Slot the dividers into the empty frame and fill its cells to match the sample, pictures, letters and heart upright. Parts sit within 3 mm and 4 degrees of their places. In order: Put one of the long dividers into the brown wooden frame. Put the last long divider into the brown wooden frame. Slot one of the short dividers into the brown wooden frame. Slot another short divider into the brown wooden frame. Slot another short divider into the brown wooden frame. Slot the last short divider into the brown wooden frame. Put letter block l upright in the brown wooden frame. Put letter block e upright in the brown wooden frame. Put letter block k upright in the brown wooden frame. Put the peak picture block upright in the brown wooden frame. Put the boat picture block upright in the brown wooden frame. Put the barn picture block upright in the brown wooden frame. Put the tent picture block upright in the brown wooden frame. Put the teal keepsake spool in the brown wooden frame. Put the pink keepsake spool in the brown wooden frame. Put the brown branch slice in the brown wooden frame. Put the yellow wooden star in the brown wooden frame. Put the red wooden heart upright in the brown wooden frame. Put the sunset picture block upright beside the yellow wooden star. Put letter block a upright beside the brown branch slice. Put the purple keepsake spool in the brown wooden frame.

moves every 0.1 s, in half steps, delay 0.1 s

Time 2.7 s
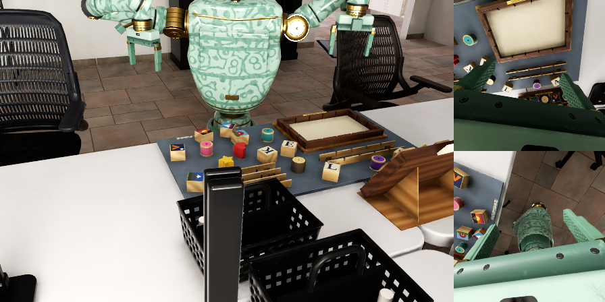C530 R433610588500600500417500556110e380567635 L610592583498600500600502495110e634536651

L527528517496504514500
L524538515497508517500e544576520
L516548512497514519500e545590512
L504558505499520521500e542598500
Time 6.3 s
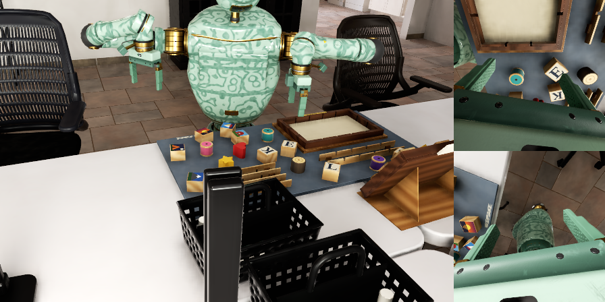C530 R433627588500600500417500556110e378593628 L567637567500600501513501401110e632592597

hold
hold
hold
B501499501
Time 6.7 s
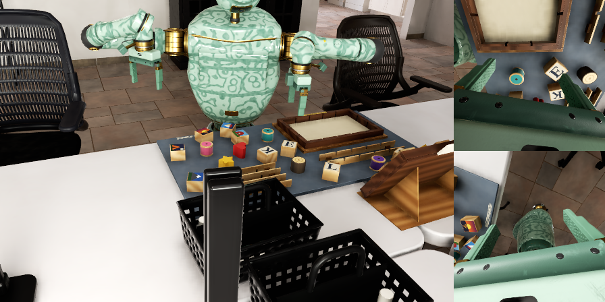C530 R433626588500600500417500556110e378594628 L567637567500600500513500401110e633592597

L501498503 B503495502
B506489505
B509482508
B513476511
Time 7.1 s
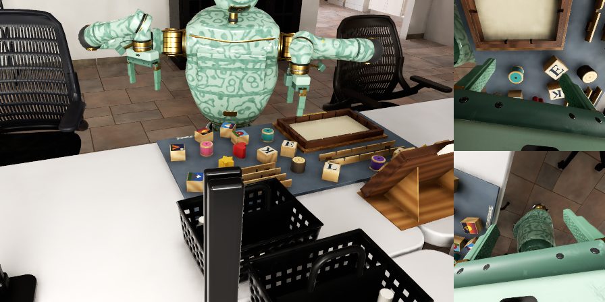C530 R431626585500600500416500555110e376594626 L565637566500600500514500401110e631592597

B516471513
B519467516
B521463518
B522460519
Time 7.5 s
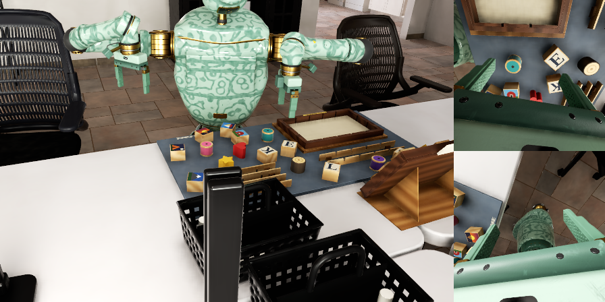C530 R422626575500600500414500551110e366594615 L557636562500600500518500402110e622592595

B523457520
B525456520
B525456520
B524457520
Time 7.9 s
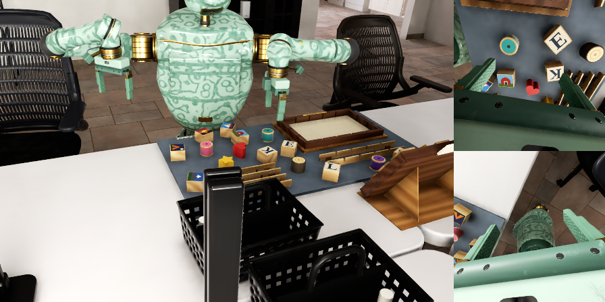C530 R410626561500600500411500546110e352594597 L546636555500600500524500403110e609592592

B523459519
B521461518
B519465516
B517470514
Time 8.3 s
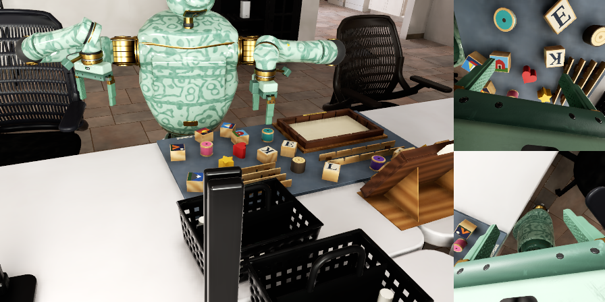C530 R399627546500600500409500541110e340594579 L535637548500600500529500404110e596592589

B514475512
B511480510
B508486506
B504493503
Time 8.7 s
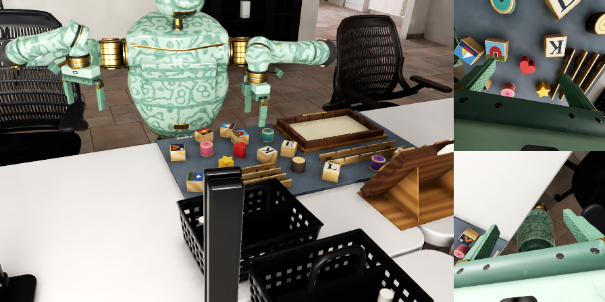C530 R393627537500600500408500538110e331594565 L529637543500600500533500405110e587592586

hold
R502498504499500502500
hold
hold
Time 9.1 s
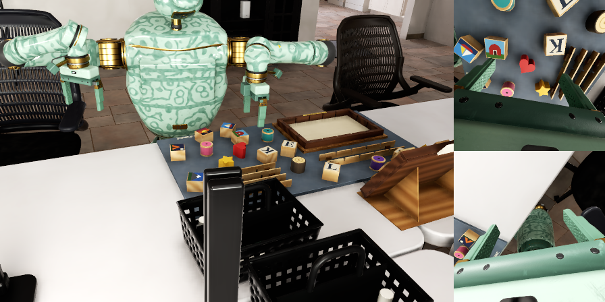C530 R393627537500600500407500538110e331594565 L529637543500600500533500406110e587592586

hold
hold
L512500500
L529500499500500500460
L558502498500500500460
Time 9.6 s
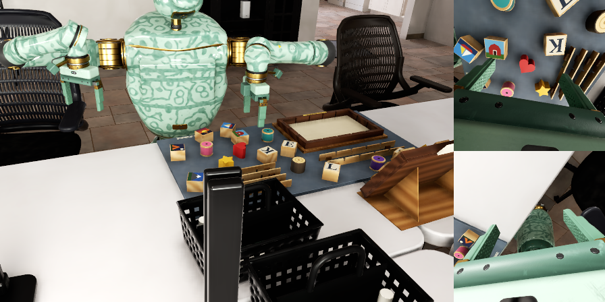C530 R393627537500600500407500538110e331594565 L530637543500600500533500406110e587592586

L582502497500498500460
L603506494500498500460
L616510492498498499460
L623516492499498497488
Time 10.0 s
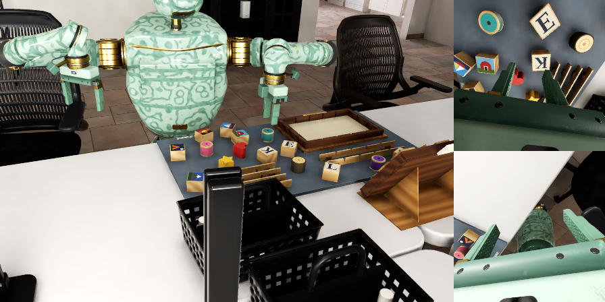C530 R393627537500600500407500538110e331594565 L546637542499600500533500406032e592595597

L625522493
L625528493
L625530493499498497500
L625534493
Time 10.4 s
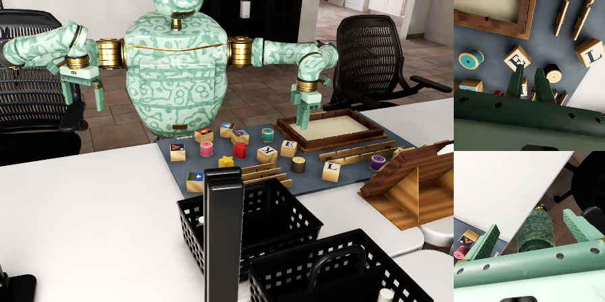C530 R393627537500600500407500538110e331594565 L572642541499600500534500406020e595600608

L623536492499498497500
L623536492
L623536492499498497500
L620534493
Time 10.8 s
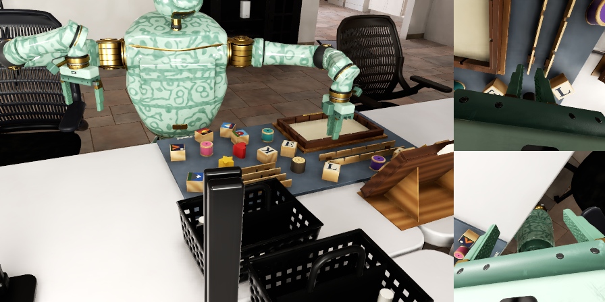C530 R393627537500600500407500538110e331594565 L598650539499600500535501406020e596603611

L614530491
L594524493
L569518496e495502466
L540512497e496498481
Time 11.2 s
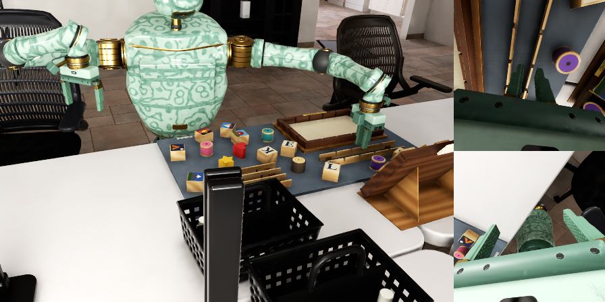C530 R393627537500600500407500538110e331594565 L623657538499600501536501407020e594605603

L517508496499498497500
L504504498
hold
hold
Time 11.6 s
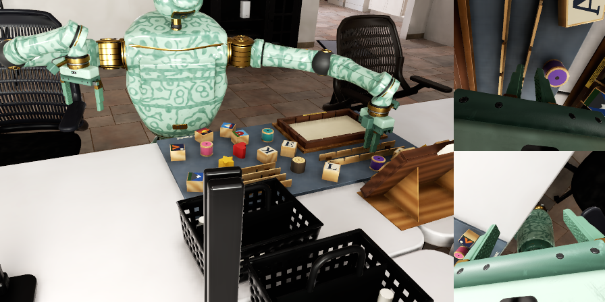C530 R393627537500600500407500538110e331594565 L627659538500600501537501407020e594605602

hold
hold
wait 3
L498512503499500502500
L497528508
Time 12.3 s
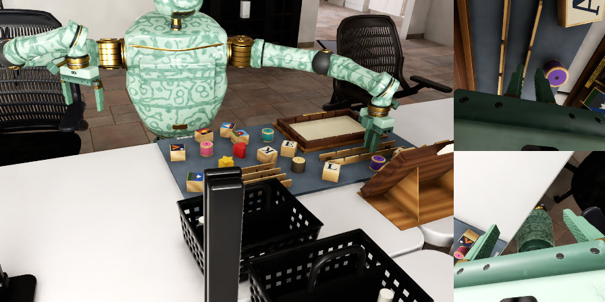C530 R393627537500600500407500538110e331594565 L627659538500600500537500407020e594605602

L499540509
L499540506
L498528503
L499512502500500500480
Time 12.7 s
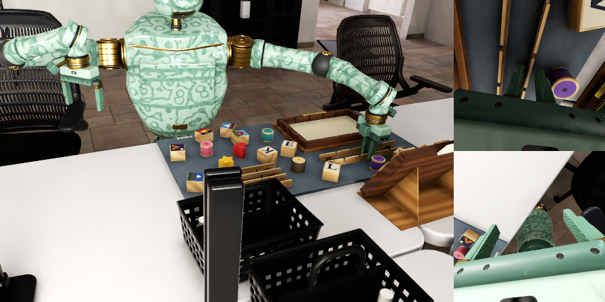C530 R393627537500600500407500538110e331594565 L626667539499600500537500407020e594607603

L499504502
hold
hold
L500496500
L500478500
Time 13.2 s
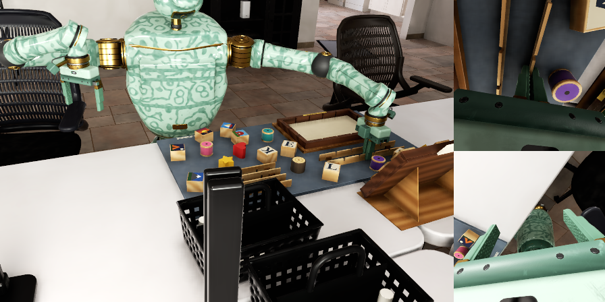C530 R393627537500600500407500538110e331594565 L626668539500600500537500407003e594608603

L498454503
L492444516
L487446536
L475462567
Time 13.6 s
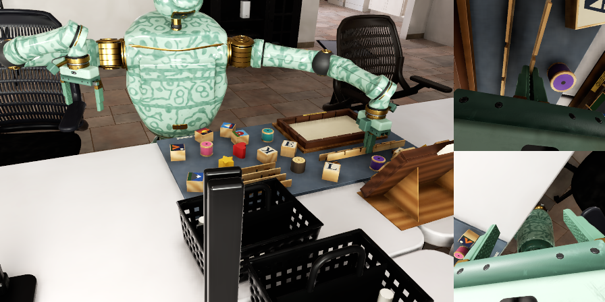C530 R393627537500600500407500538110e331594565 L626660540500600500537500407003e595605605

L462478594501500503500
L452492614500500504500
L447498622
L449504619e478488625
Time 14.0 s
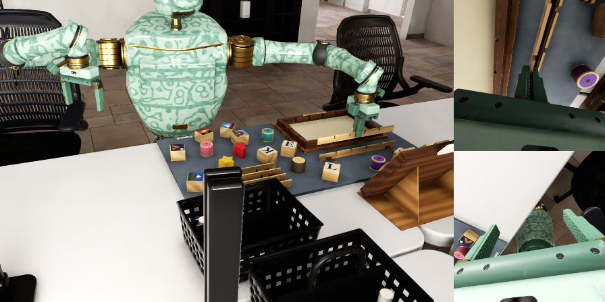C530 R393627537500600500407500538110e331594565 L619655558500600499537499407003e597602627

L455508606e473496603
L466510578e474498578
L478506550501502503500e482494548
L490504524501502503500
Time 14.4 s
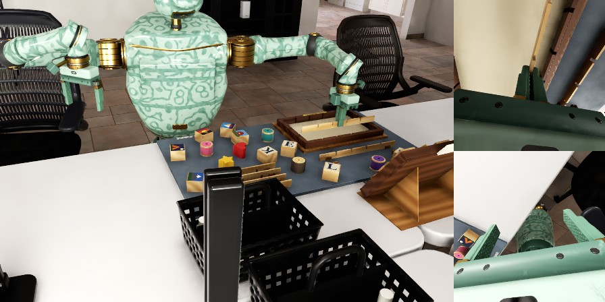C530 R393627537500600500407500538110e331594565 L610656579499600499537499407003e592600649

hold
L501500503
hold
hold
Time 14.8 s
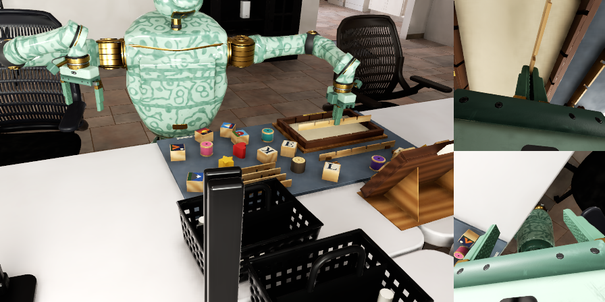C530 R393627537500600500407500538110e331594565 L608657582498600499536500407003e591600652

hold
L499500502
L499502506
L498504511499500502500
L498504511
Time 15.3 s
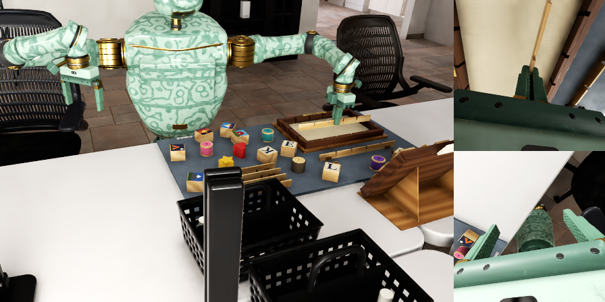C530 R393627537500600500407500538110e331594565 L608657583497600499536500407003e590600653

L499508506
L499510502
L500510500
L501508498
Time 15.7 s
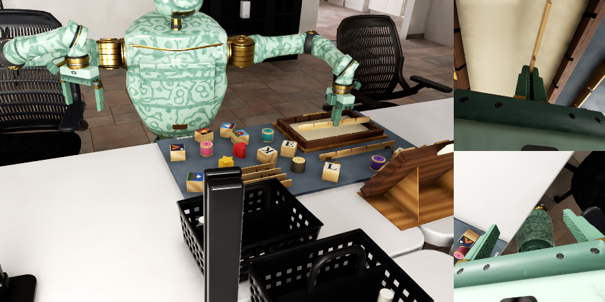C530 R393627537500600500407500538110e331594565 L608659584497600499536500407003e590600654

L501506498
L500506500
L500506500
L501504498500498500500
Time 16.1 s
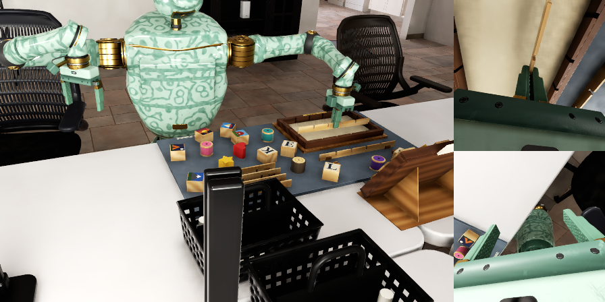C530 R393627537500600500407500538110e331594565 L608661584497600499536500407003e590600653

hold
L499500502500502500500
L500500504
hold
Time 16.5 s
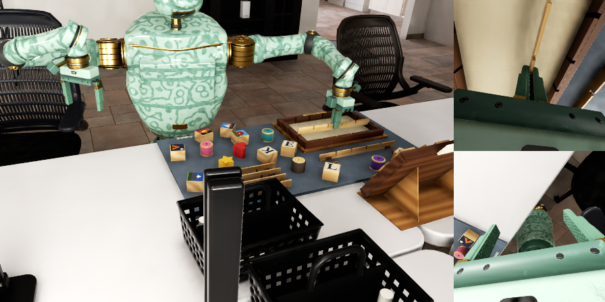C530 R393627537500600500407500538110e331594565 L608662584497600499536500407003e590600653

L500500500
L500504500502500497500
L500510500503500495500
L498512499
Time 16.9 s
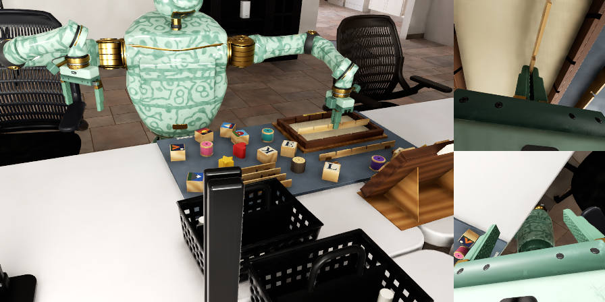C530 R393627537500600500407500538110e331594565 L608662584498600500536501407003e590600653

L500510500
L500510500
L499510502
L499510502500500500517
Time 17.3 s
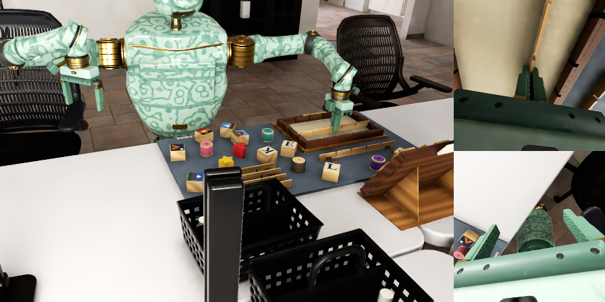C530 R393627537500600500407500538110e331594565 L608665584499600501536501407003e590600652

hold
hold
hold
hold
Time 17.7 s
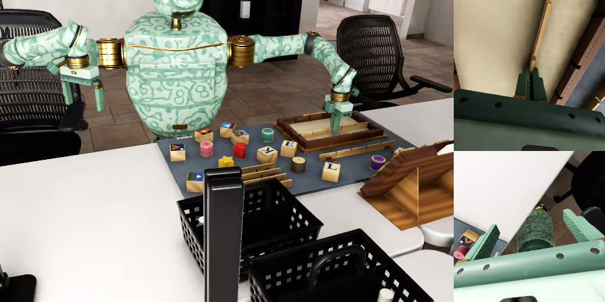C530 R393627537500600500407500538110e331594565 L608666584499600501536501407003e591600652

L500500500
hold
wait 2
L500482500
L500466500
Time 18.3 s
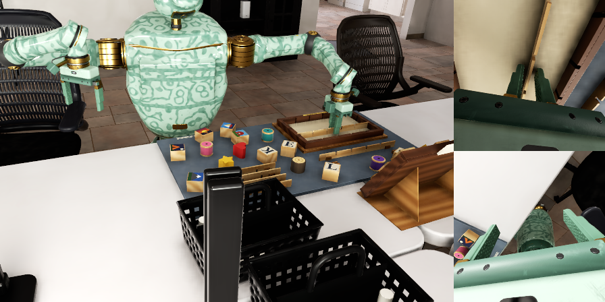C530 R393627537500600500407500538110e331594565 L608666584499600501536501407020e591600652

L501462503
L500470500
L505482489e505504489
L510490473e510508476
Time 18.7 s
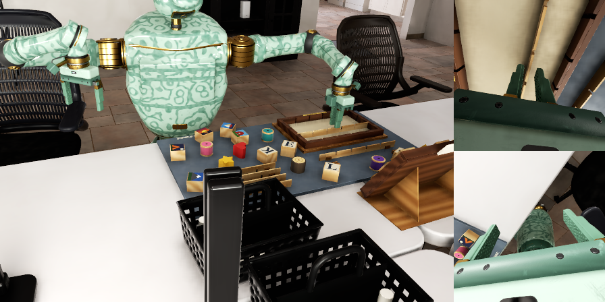C530 R393627537500600500407500538110e331594565 L608659584499600500536501407020e590599653

L519492451e519510451
L529492431
L537496410
L542500399
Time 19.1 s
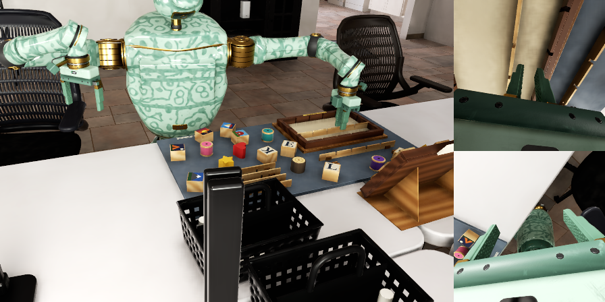C530 R393627537500600500407500538110e331594565 L613657572499600501536501407020e595601638

L539504404498498499500
L534506420
L523506444
L515504465
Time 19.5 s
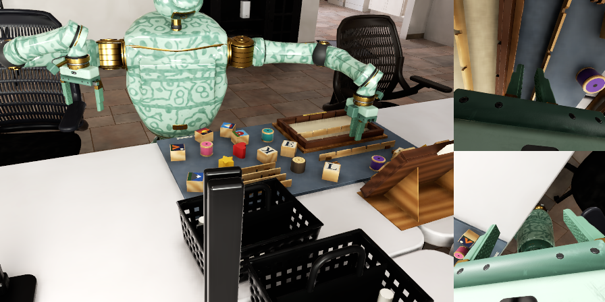C530 R393627537500600500407500538110e331594565 L620658554498600501537501407020e597603622

L508502484
hold
hold
hold
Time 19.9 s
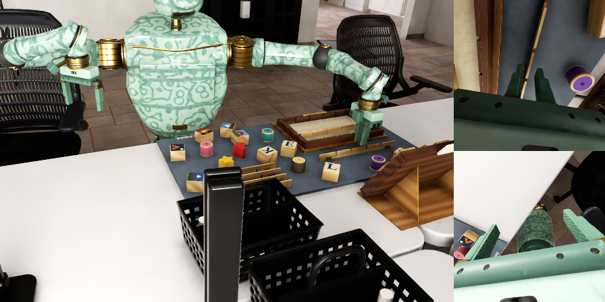C530 R393627537500600500407500538110e331594565 L622659550499600500537501407020e596604617

L500514500
L500528500
L502538501
L502536501
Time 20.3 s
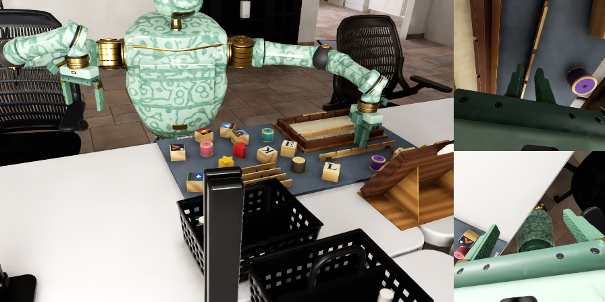C530 R393627537500600500407500538110e331594565 L622662549499600500537501407020e596605617

L500526500
L500514500500500500480
hold
hold
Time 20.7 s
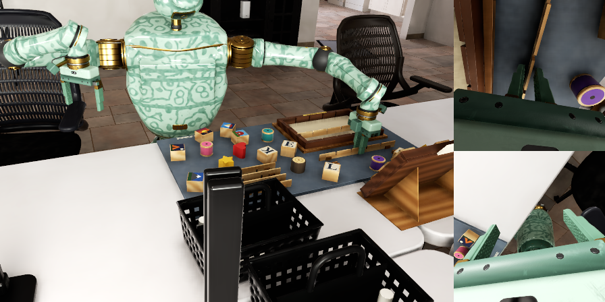C530 R393627537500600500407500538110e331594565 L622668549499600500537501407004e596606616

hold
L500496500
L499480502
L497462505
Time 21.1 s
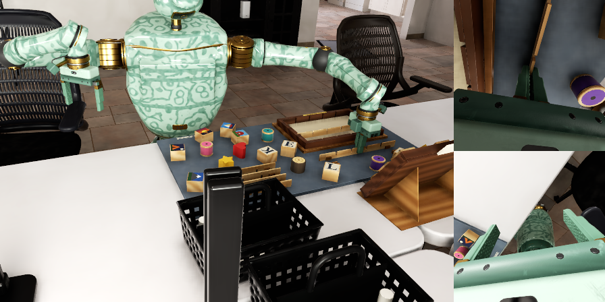C530 R393627537500600500407500538110e331594565 L622667549499600500537501407003e596606616

L493446519
L486442538
L473458566
L463476590
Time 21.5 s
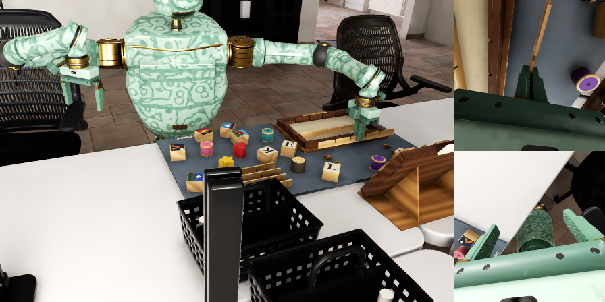C530 R393627537500600500407500538110e331594565 L620657555500600500537500407003e597604621

L456488607e485488611
L452494614
L451502616500500504500
L452506614
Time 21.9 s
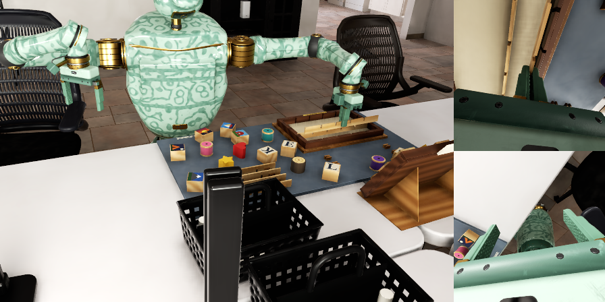C530 R393627537500600500407500538110e331594565 L611655577500600499537499407003e594601644

L457508598e453496593
L466510580501500503500e457502572
L477508552e470502545
L486506529
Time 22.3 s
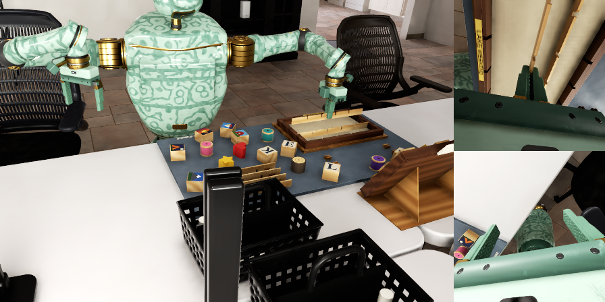C530 R393627537500600500407500538110e331594565 L603657597498600499537499407003e583600666

hold
L500500504
hold
hold
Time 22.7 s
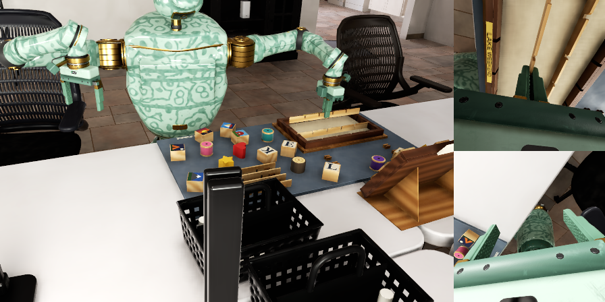C530 R393627537500600500407500538110e331594565 L602657598498600499537500407003e582599668

hold
L500502500499500502500
L500506500
L500508500499500502500
L500510500
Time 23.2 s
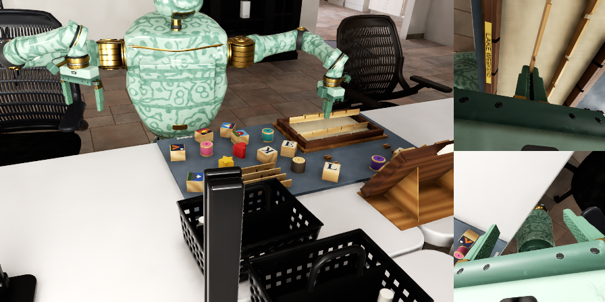C530 R393627537500600500407500538110e331594565 L602658598497600499537500407003e582600668

L500510500
L501508503
L501506503
L501506503
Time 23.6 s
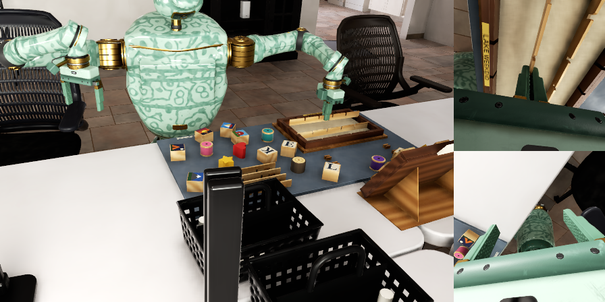C530 R393627537500600500407500538110e331594565 L603660598496600499537500407003e582600667

L499506502
L500504500
hold
L499500502
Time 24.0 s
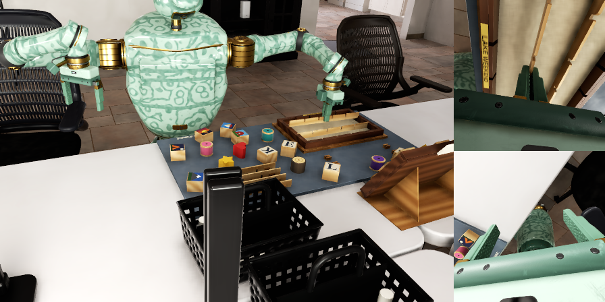C530 R393627537500600500407500538110e331594565 L603661598496600499537500407003e582601667

L498500503500502500500
hold
L499500502
L500504500503500499500
L500510500504500498500
